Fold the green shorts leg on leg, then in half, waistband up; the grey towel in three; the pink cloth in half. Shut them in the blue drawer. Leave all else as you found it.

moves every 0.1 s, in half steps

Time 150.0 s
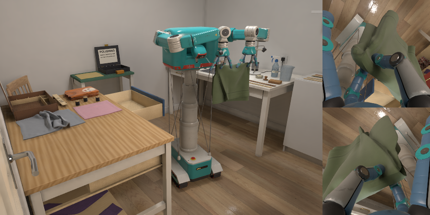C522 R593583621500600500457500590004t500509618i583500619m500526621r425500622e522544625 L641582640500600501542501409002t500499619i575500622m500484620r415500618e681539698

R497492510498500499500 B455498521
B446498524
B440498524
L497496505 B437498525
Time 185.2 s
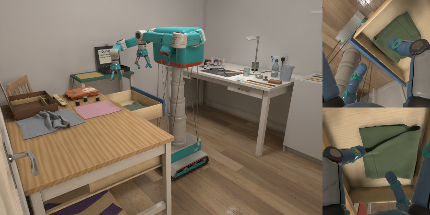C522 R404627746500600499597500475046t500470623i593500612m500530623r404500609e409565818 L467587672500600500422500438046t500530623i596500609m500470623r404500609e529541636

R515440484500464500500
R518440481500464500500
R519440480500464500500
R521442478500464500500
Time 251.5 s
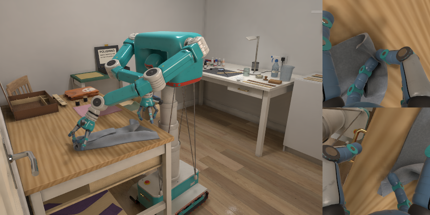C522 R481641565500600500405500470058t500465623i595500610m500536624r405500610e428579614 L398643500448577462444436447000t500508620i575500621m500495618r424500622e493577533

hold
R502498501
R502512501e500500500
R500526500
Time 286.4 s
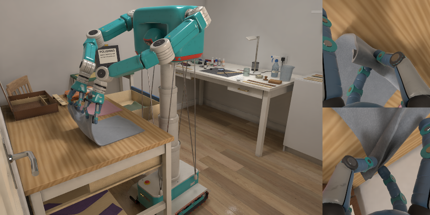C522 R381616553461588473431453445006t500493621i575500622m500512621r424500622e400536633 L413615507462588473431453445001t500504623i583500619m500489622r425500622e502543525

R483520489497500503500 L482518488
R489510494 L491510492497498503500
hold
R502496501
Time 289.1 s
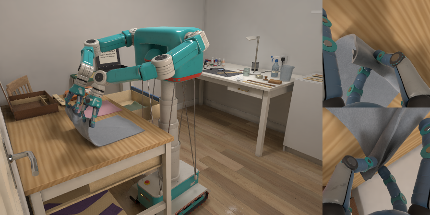C522 R378619551460587472432451445006t500493621i575500622m500512621r424500622e392550636 L411618506460587471433451445001t500504623i583500619m500489622r425500622e503558517

Re492518504 L501496498e502522491
Re492518504 Le501520493
R502498501e493518502 Le501518493
Re493516502 Le501518493
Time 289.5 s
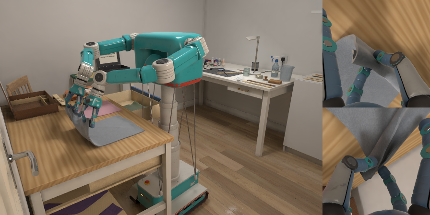C522 R378619551460587472432451445006t500493621i575500622m500512621r424500622e390554636 L411618505460587471433451445001t500504623i583500619m500489622r425500622e504563515

Re493516502 Le501518493
Re495516503 L502498501e499520494
R502498501e496514502 Le499516494
Re496510502 L502498501e498510496
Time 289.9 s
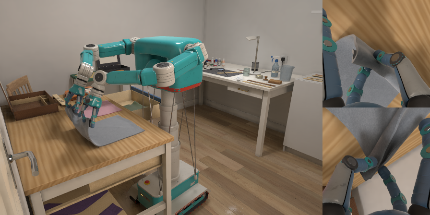C522 R378619551460587472432451445006t500493621i575500622m500512621r424500622e389557637 L411618505460587471433451445001t500504623i583500619m500489622r425500622e504566513

Le500508497
hold
L502498501
hold
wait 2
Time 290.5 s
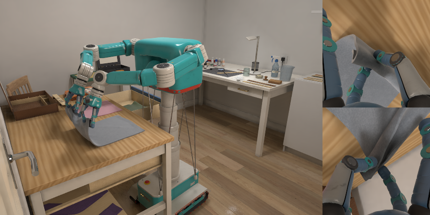C522 R378619551460587472432451445006t500493621i575500622m500512621r424500622e389558637 L411618505460587472433451445001t500504623i583500619m500489622r425500622e504567513

hold
R504512501504500495500 L506510499502502494500
R507526498508500491500 L511524499507502488500
R508536496509500486500 L515536497510500485500
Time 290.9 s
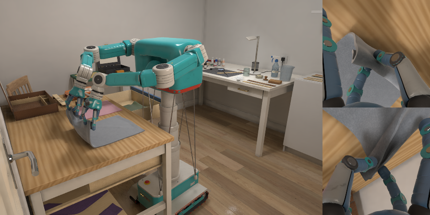C522 R379622551463589474430455444006t500493621i575500622m500512621r424500622e390559636 L412621505464589474430455444001t500504623i583500619m500489622r425500622e503568513

R510540498511500483500 L518540497512500482500
R516544500514498480500 L521544499514500480500
R519548503515498479500 L523546504514500480500
R519548505515500479500 L526548506515500479500
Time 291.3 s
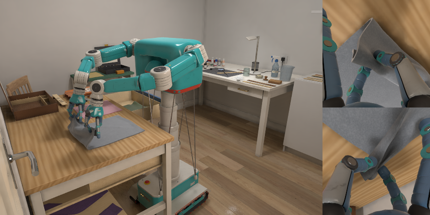C522 R382633551479596484425474439006t500492621i575500622m500512621r424500622e394565631 L417632505478596485424474440001t500504623i583500619m500489622r425500622e501572516

R521546507514500480500 L525546510515500479500
R522542511514500483500 L525542513513500482500
R524538512513500485500 L525538513511500483500
R521530512510500485500 L525532513510500485500
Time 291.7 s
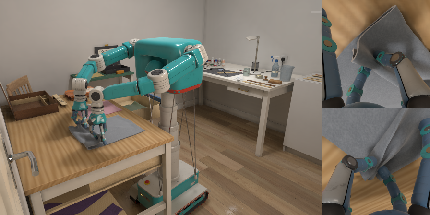C522 R387643553491599494423490438007t500492622i575500622m500512621r424500622e399572627 L422642508492600495422490438001t500504623i583500619m500489623r425500622e498576520

R517522511507500488500 L521522512507500488500
R509512508 L512512507
hold
R502498501 L502498501
hold
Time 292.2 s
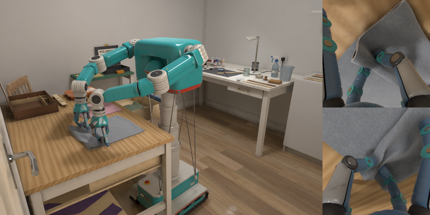C522 R389645554495600496422494437007t500492622i575500622m500512621r424500622e400574626 L424644509496600497422495438001t500504623i583500619m500489623r425500622e497577521

hold
hold
R502508501504500495500 L502508501504500495500
R502516501508500491500 L502518501506500489500
R502514501 L502514501
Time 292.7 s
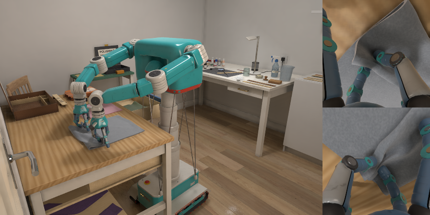C522 R389647554499600499422498437006t500492621i575500622m500512621r424500622e403575624 L425646510499600500422499438001t500503623i583500619m500489623r425500622e494578525

hold
L502502501500500500500
hold
hold
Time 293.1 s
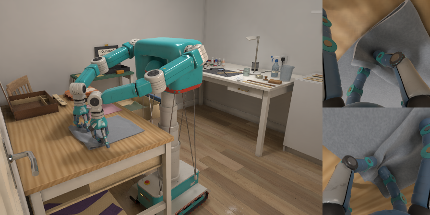C522 R389648554500600500422499437006t500492621i576500621m500512621r424500622e404576623 L424646510500600500422500438001t500503623i583500619m500489623r425500622e493578525

R509498508 L511502506t500486491i502500498
R517498514t500501497i505500498m500493495r495500497 L518502512t500497496i504500497m500510493r495500498
R520500517t500483502i514500493m500512501r488500493 L524502518t500519501i507500495m500489500r486500492
R523498516t500472502i516500490m500525502r484500490 L526502519t500533501i513500490m500474500r484500490
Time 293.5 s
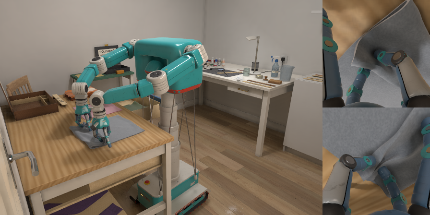C522 R392648556499600500422499437011t500489621i580500620m500513620r420500620e401576627 L427647512500600500422500438005t500507622i583500619m500488622r420500620e497578522

R523498516t500473502i514500491m500528503r488500492 L524502518t500531501m500471501r485500490
R518496515t500481500i507500494m500523501r491500493 L521500515t500530499m500479501r487500490
R510498510t500492500i505500496m500516500r494500495e489494507 L514500509t500522498i506500495m500490500r494500495
R505498504t500498500m500511500r495500496 Lt500517499i506500495m500497500r497500498
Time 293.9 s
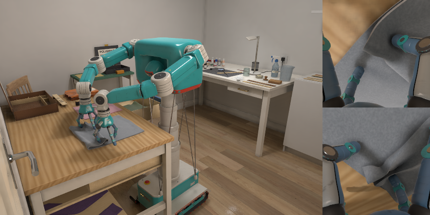C522 R396648559499600500422499437065t500461623i591500613m500540623r407500611e398576630 L431647514500600500421500438065t500541621i593500612m500462623r404500609e502579518

Rm500507500 Li503500497
Ri503500497m500504500r499500499 Lt500498501m500506499r500500501
Rm500501500r499500500 Lt500486501i498500501m500515497r505500504
Ri502500498m500499500 Lt500480499i497500503m500522494
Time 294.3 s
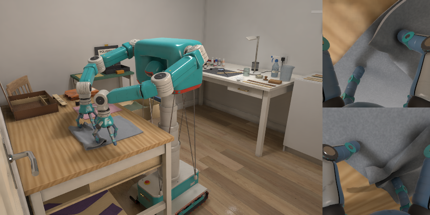C522 R396648559499600500422499437071t500461623i594500610m500545623r405500609e397575630 L431647514500600500422500438069t500546621i593500611m500464623r403500608e502579518

Ri503500497m500497500 Lt500482498i496500503m500518495r507500506
Rm500496500 Lt500502502i506500495m500488503r497500497
Rm500496500 Lt500509503i505500496r495500496
Rm500495500 Lt500512503i506500495m500482504
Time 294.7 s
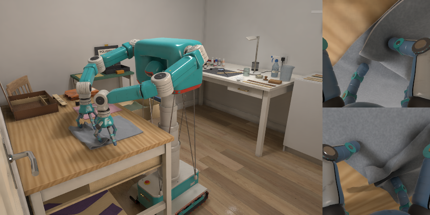C522 R396648559499600500422499437068t500461623i593500611m500543623r404500609e397575630 L431647514500600500422500438050t500533622i594500611m500470622r410500614e502579518

Lt500510502
Rm500496501 Lt500508501r497500497
Lt500507501r497500497
Rm500497500
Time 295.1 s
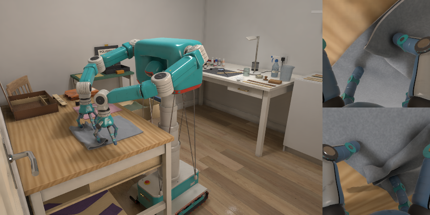C522 R396648559499600500422499437065t500461623i593500611m500540623r404500609e397575630 L431647514500600500422500438064t500539623i596500609m500462623r407500611e502579518

Lr498500498
hold
Lt500503500
R503498503 L503502503t500502500r498500498
R508500506 L511502506
R512502510 L515504510t500501500r496500496
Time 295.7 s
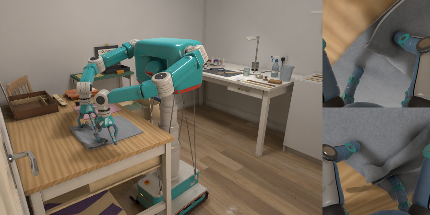C522 R396648560499600500422499437063t500461623i593500611m500538623r404500609e397575630 L431647515500600500421500438068t500543623i596500609m500461623r408500613e503579517

R518500512500502500500 L520504514t500499500
R521498515 L523502516t500497500
R522498518m500499500 L526502519501502498500t500495500
R522498518 L527502520t500494500
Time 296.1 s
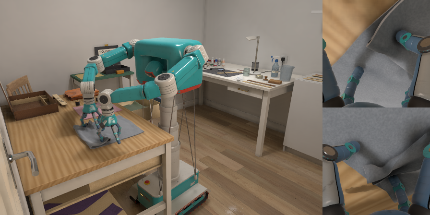C522 R400648563499600500422499438064t500461623i593500611m500538623r404500609e395575633 L435647518499600499421499439069t500544623i596500609m500461623r408500612e507580514

R524498518m500500501 L527502520t500493500
R525498520501502498500m500500501 L527502520
R525500520m500499500 L526502519t500494500
R523500519 L523502519
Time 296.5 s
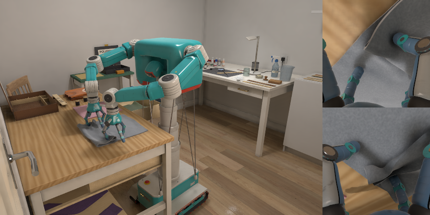C522 R405648566500600500421500439065t500461623i593500611m500540624r404500609e393576636 L440647521499600499421499439064t500539623i596500609m500461623r408500612e511580512

R520500517m500498499 L520502517503502497500
R515498513500500500500 L515502513
L511502506501500498500
L507502504
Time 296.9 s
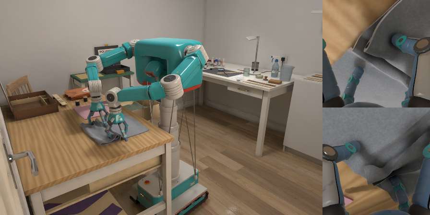C522 R408648569499600500421499439064t500461623i593500611m500539623r404500609e392576638 L443647524500600500420500440063t500538623i596500609m500461623r408500612e513580511

hold
Lt500499500
hold
hold
R500474500 L500478500
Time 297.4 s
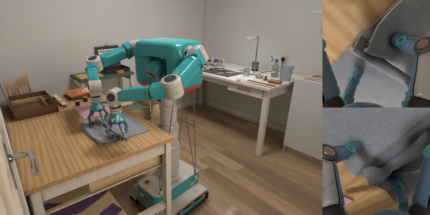C522 R408648569499600500421500439064t500461623i593500611m500539623r404500609e392576637 L443646524500600500421500439063t500538623i596500609m500461623r408500612e513581511

R497440497 L497446497t500499499
R495442496 L497444497t500500499
R498472499m500501500 L498470499t500502500
hold
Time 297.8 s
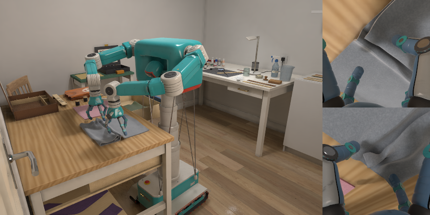C522 R407640568500600500421500439064t500461623i593500611m500538623r404500609e391571638 L442639523500600500421500439062t500537623i596500609m500461623r408500612e513576509

hold
hold
hold
R486488491t500505500i503500497m500495500e502490491 L486488491t500495500m500505500
R473480480e506484484 L470482480
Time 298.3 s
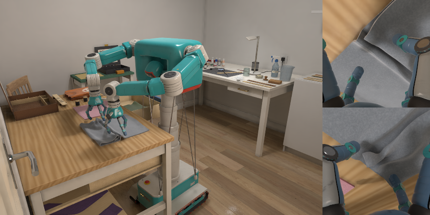C522 R406639568500600500421500439063t500462623i593500611m500538623r404500609e391571637 L441638522500600500421500439062t500538623i596500609m500462623r408500612e512576510

R460480470t500505500 L456482471t500495500m500505500
R456488466t500501500m500498500 L450488469t500498500
R453500466500502500500t500505499i502500498m500494499 L450500469500502500500t500493499i499500501m500510498r497500497
R457512467t500502500i503500497m500497500 L453514469t500497499i500500499m500504499r496500497
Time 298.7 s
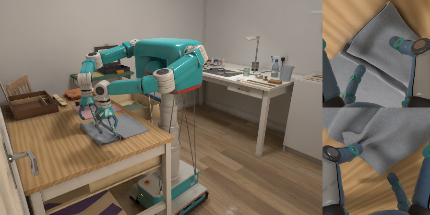C522 R397637560500600500421500439054t500467623i593500611m500534623r404500609e394570632 L431636516501600501420501440051t500532623i596500609m500468623r408500612e503574515

R462522471499502502500t500506499i503500498m500493499 L459522471499502502500t500492498i498500501m500511497r498500498
R469524477499502502500t500499500i502500498m500500501 L467524478t500502501i501500499m500497501r495500495
R483516489t500499500i503500497 L482516488497502500500t500503501i503500497r497500497
Li503500497
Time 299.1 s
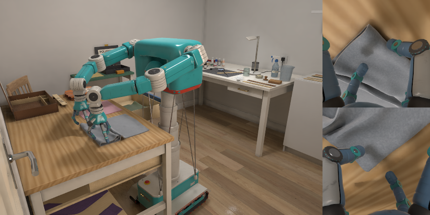C522 R390642556500600500420500440047t500470623i594500610m500530623r404500609e400572626 L424641511500600501420501440042t500529623i593500611m500473622r407500612e494575524

Li503500497
Li502500498
R502498501 Li502500498
R500506503501500498500 L502504501501500498500
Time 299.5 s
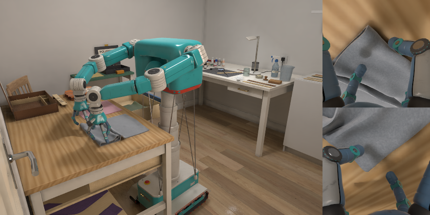C522 R390642555500600500420500440049t500469623i596500609m500531623r404500609e400572626 L424641511501600500419500441050t500532623i593500611m500469623r408500612e494575524

R502514504504500495500 L502512501504500495500i502500498
R503520505505500494500 L499520502505500494500i502500498
R503524505505500494500 L499520502505500494500i504500496
R502522507504500493500 L499520502504500493500
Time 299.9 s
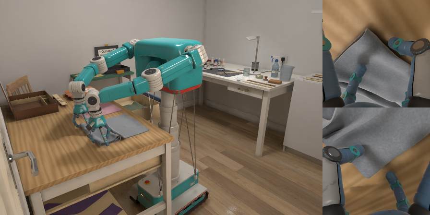C522 R390646556503600503420504440049t500469623i596500609m500531623r404500609e403575624 L424645511504600503419505441050t500532623i592500613m500468623r408500612e489577530

R503518505504500493500 L502516501502500494500
R502508504
R503502503
hold
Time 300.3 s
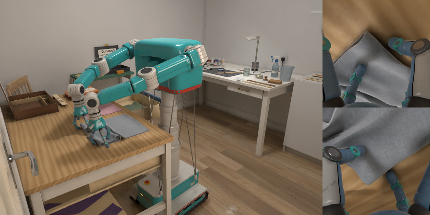C522 R391649557507600505420508440049t500469623i596500609m500531623r404500609e405577622 L424647511507600505420509441049t500532623i592500612m500469623r408500612e485577537

L502500501
Rt500499501
Rt500498501m500501500
Rt500503501m500496500 Lt500496500m500503500
Rt500505500m500495500 Lt500495500m500504500
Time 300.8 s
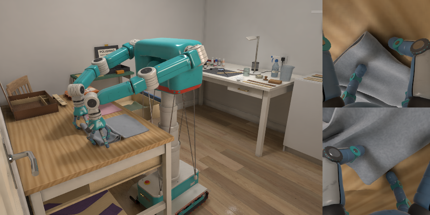C522 R391649557507600505420508440049t500470623i596500609m500531623r404500609e405577622 L424647511507600505420509441049t500531623i592500612m500469623r408500612e485577536

Rt500505500
Rt500506500m500495500 Lt500495500m500504500
R499500502t500506500m500495500 Lt500495500m500504500
Rt500506500m500495500 L502500501500500500500t500495500m500504500
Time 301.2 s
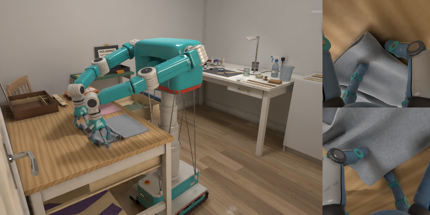C522 R391649557507600505420509440037t500475624i596500609m500525623r404500609e405577622 L424647511507600505420509441039t500525623i592500612m500472623r408500612e485577536

Rt500506500m500495500 Lt500495500m500504500
Rt500506500m500495500 Lt500495500m500504500
Rt500506500m500495500 Lt500495500m500504500
Rm500494500 Lt500495500m500504500
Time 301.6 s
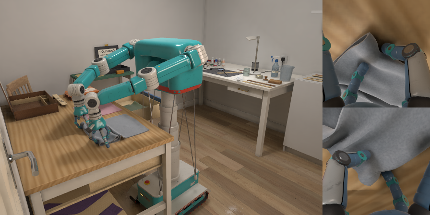C522 R391649557507600505420509440028t500479624i596500609m500521623r404500609e405577622 L424647511507600505420509441032t500519623i592500612m500474623r408500612e485577536

Rt500500499m500494499 Lt500495500m500499500
Rm500494499 Lt500495500
Rm500494500 Lt500495500
Rm500495500 Lt500495500
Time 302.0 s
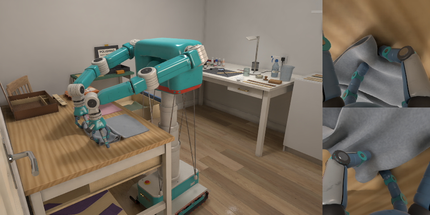C522 R391649557507600505420509440021t500480623i596500609m500515623r404500609e405577622 L424648511508600505420509441025t500513623i592500612m500474622r408500612e485577536

Rm500495500 Lt500495500
Rm500494499 L500500500t500495500m500499501
Rm500494499 Lt500495500
Rm500494499 Lt500495500
